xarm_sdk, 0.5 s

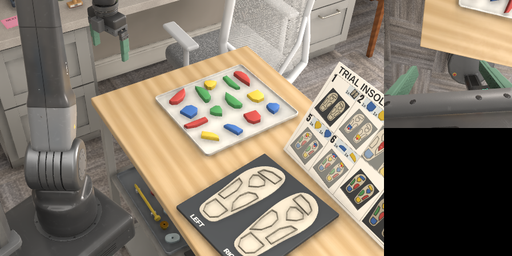R 442 237 240, 0 0 -100, 0 -100 0, 110. Base. Camera -363 -772 1102, 56 48 -68, 66 -75 1
arm.set_servo_cartesian([442.4, 236.5, 240.4, 179.9, 0.2, 0.0])
arm.set_gripper_position(850)
base.move(0.0, 0.0, 0.0)

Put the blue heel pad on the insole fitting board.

arm.set_servo_cartesian([457.3, 217.4, 220.2, 179.8, 0.1, -9.5])
arm.set_gripper_position(541)
base.move(0.4, 0.1, 0.0)
